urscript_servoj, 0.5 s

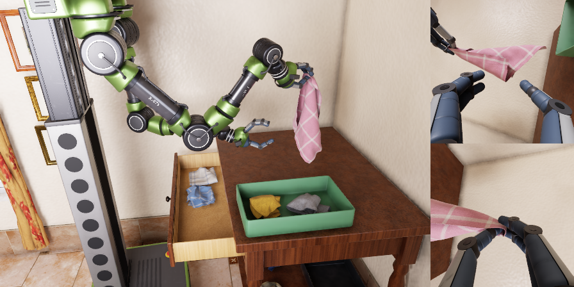R joints -1 35 107 18 -105 -18, 752 -118 1238, 86 47 -19, 17 9 98, 0, tips 0 -6 146, 12 2 147, -12 5 147. L joints -26 -1 95 -2 -29 2, 634 -38 991, 88 -40 26, 24 -10 -97, 60, tips 0 39 146, 12 -38 147, -12 -38 147. Torso joints 650. Base. Camera 256 -1214 1542, 12 89 -43, 99 -16 -5
servoj([-0.0118, 0.6076, 1.8654, 0.3065, -1.8348, -0.3061]) # right
rq_move(255) # right
set_thumb([0.000, -0.006, 0.146]) # right
set_index([0.012, 0.002, 0.147]) # right
set_middle([-0.012, 0.005, 0.147]) # right
servoj([-0.4462, -0.0193, 1.6575, -0.0435, -0.4997, 0.0401]) # left
rq_move(134) # left
set_thumb([0.000, 0.039, 0.146]) # left
set_index([0.012, -0.038, 0.147]) # left
set_middle([-0.012, -0.038, 0.147]) # left
set_torso([0.650])
set_base([0.000, 0.000, 0.0000])

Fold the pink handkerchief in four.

servoj([-0.0593, 0.5766, 1.9245, 0.2369, -1.8395, -0.2306]) # right
set_thumb([0.000, 0.011, 0.137]) # right
set_index([0.012, -0.011, 0.141]) # right
set_middle([-0.012, -0.009, 0.140]) # right
servoj([-0.5755, -0.0071, 1.6472, -0.5896, -0.5972, 0.6496]) # left
rq_move(133) # left
set_thumb([0.000, 0.040, 0.146]) # left
set_base([0.000, 0.000, 0.0001])
